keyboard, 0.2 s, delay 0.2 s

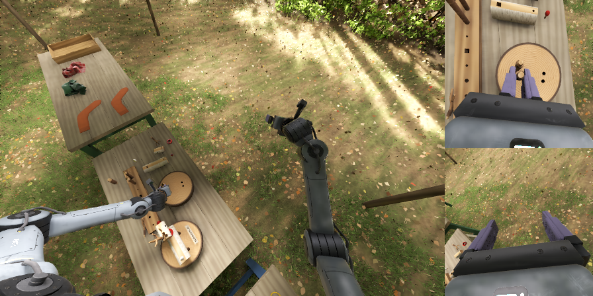R 259 527 453, 6 64 77, 98 13 -18, 94. L -346 872 233, -24 82 52, 90 0 43, 16. Base. Head 17 60. Camera 1766, 0 87 50, 100 0 0

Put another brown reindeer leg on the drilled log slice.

L> f8 x16
